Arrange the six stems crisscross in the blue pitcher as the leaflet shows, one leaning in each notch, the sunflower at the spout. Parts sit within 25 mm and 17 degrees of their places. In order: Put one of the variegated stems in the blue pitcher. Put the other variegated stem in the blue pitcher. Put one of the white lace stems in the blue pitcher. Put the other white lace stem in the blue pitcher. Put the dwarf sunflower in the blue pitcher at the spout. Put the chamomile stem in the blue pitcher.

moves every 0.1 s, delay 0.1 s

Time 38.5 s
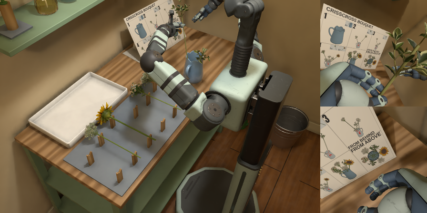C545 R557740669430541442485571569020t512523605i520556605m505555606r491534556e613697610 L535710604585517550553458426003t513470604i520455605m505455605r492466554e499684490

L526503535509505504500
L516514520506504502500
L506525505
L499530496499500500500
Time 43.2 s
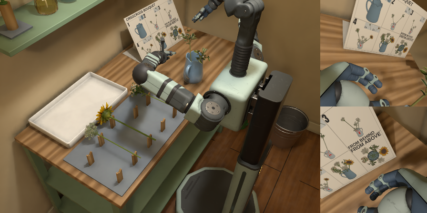C545 R557740669430541442485571568020t512523605i520556605m505555606r491534556e613697610 L520748591580526554558445440019t512476604i520445605m505445605r492466555e488696483

L470502455486490497500
L471503454486490497500
L471503453486489497500e496488467
L471503453486489497500e497491468
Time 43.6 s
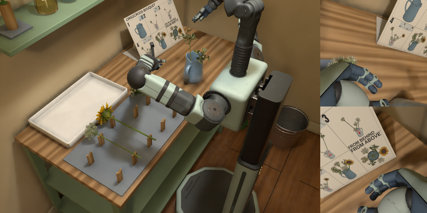C545 R557740669430541442485571568020t512523605i520556605m505555606r491534556e613697610 L507749573573534560563432462019t512476604i520445605m505445605r492466555e486688468

L472503453487490497500
L472503453488490497500
L472503453488490497500
L472504454489490497500
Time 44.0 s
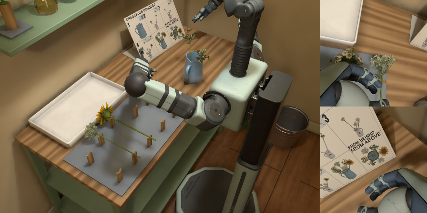C545 R557740669430541442485571568020t512523605i520556605m505555606r491534556e613697610 L494751554565543563564424486019t512476604i520445605m505445605r492466555e485684454

L472504453489490497500
L472504454490491497500
L472504453491491496500
L471504453491491496500
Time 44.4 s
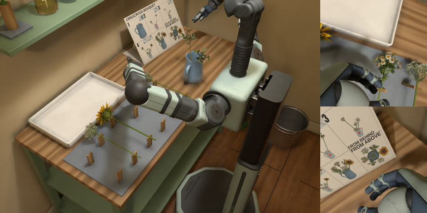C545 R557740669430541442485571568020t512523605i520556605m505555606r491534556e613697610 L482753535557550565561421507019t512476604i520445605m505445605r492466555e486682442

L471504453492491496500
L471504454493492497500
L472505453494492497500
L472505453494493496500
